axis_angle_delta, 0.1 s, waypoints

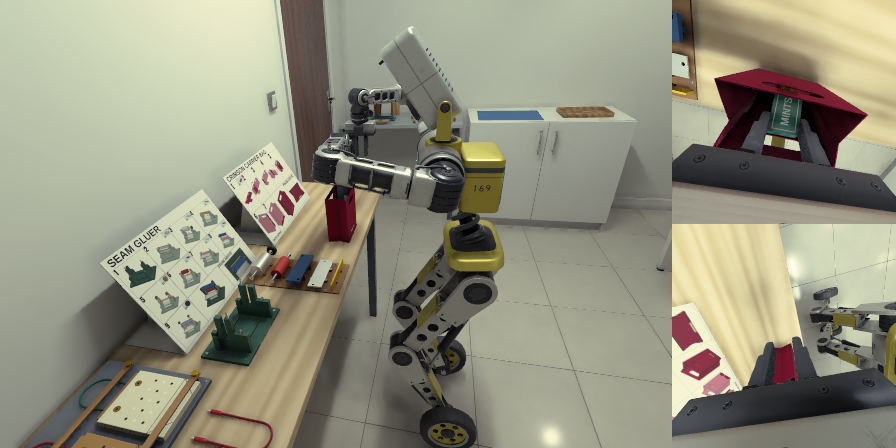R 325 -288 252, 0 0 -100, -100 8 1, 24. L 370 -94 145, 0 0 -100, -4 -100 0, 39. Base. Camera 119 1102 707, 20 -85 -48, -98 -19 -7

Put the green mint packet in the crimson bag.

right position: 0.0 0.0 0.0; rotation: 0.62 0.56 -0.55 0.3
left position: 0.0 0.0 -1.6; rotation: -0.61 -0.78 -0.14 0.1; gripper: 3.7
base: 0.0 0.0 0.0
